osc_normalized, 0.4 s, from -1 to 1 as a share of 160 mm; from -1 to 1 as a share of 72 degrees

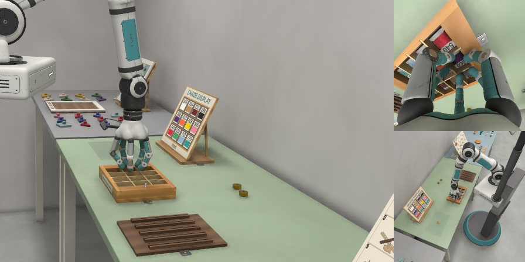R 396 235 910, 0 0 -100, 95 32 0, 42, tips 0 -28 145, 26 -8 145, 17 24 146, -17 24 146, -29 -10 146. Base. Camera 515 -1425 1394, 5 98 -21, 100 -4 6

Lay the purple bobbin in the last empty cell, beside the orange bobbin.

[-0.002, 0.024, 0.071, 0.000, 0.000, 0.000, 0.45, 0.000, -0.007, 0.000, 0.016, -0.008, 0.006, 0.006, 0.004, 0.000, -0.006, 0.005, 0.000, -0.007, 0.000, 0.000, 0.000, 0.000, 0.000]
